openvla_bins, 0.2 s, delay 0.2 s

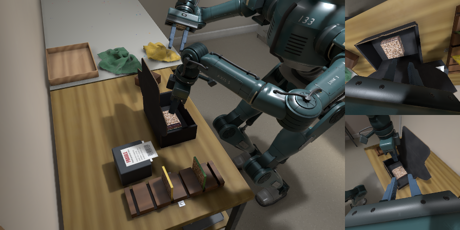R 13 -240 934, -22 97 -8, -96 -23 -16, 30. L 2 -29 883, -28 65 71, -16 70 -70, 30. Base. Camera 725, 3 -72 -70

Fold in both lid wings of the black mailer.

110 132 130 148 125 118 69 132 127 107 128 149 152 70 128 128 128
